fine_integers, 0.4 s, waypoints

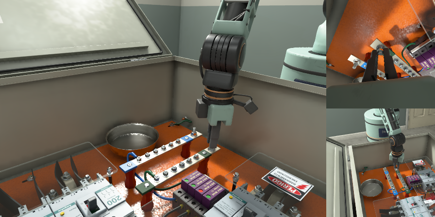R 638 -61 700, 0 0 -100, 59 81 0, 12. Camera 1042 218 1005, -61 -69 -39, -76 65 2
63762,-6063,70046,9740,29808,-45,1231

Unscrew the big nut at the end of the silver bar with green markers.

63657,-5907,70088,9475,29911,4,2731
